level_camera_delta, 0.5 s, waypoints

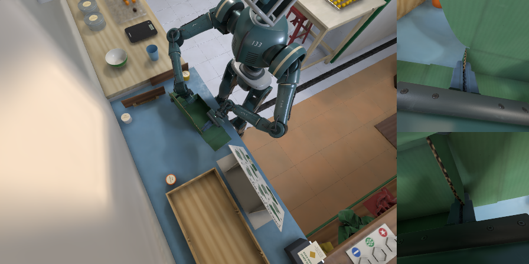R -56 1101 670, 23 96 18, -60 0 80, 3. L 31 1072 454, -71 48 -51, -59 0 81, 3. Base. Camera 1129, 0 93 37, 100 0 0

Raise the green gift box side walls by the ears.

R500504499500501501502 L499514500502501496501 B500500500
